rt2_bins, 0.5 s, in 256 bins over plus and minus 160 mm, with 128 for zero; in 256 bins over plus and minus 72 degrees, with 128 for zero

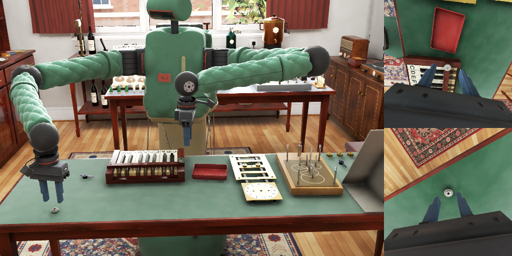R 959 -277 853, 0 0 -100, -11 -99 0, 39. L 673 125 952, 0 0 -100, 100 -1 0, 54. Base. Camera 2027 286 1490, -93 -10 -34, -10 99 -1

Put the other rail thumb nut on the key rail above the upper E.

0 128 127 118 128 128 128 165 128 128 128 128 128 128 129 128 128 128
